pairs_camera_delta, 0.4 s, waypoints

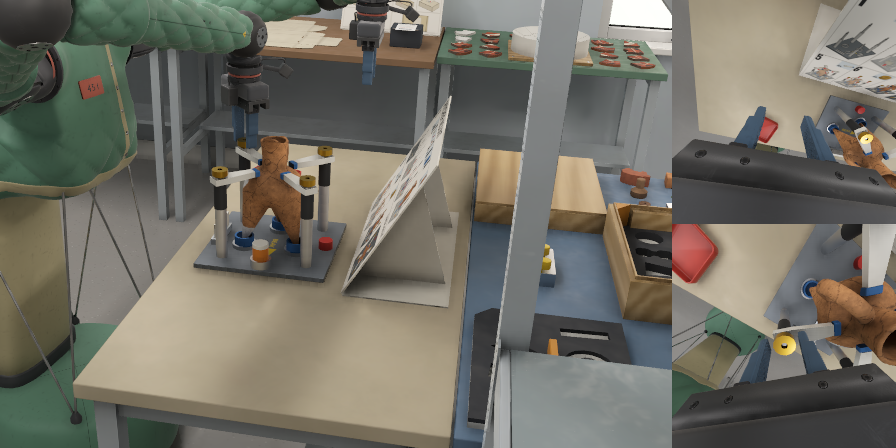R -182 -171 1685, -4 91 42, 58 36 -73, 39. L 71 -319 1813, -4 91 42, -14 41 -90, 50. Camera 752, 3 -91 -42

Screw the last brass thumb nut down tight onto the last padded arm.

R: position x=+0 y=+0 z=+0 rotation rx=+1.7 ry=-47.1 rz=-22.1 | L: position x=+0 y=+0 z=+0
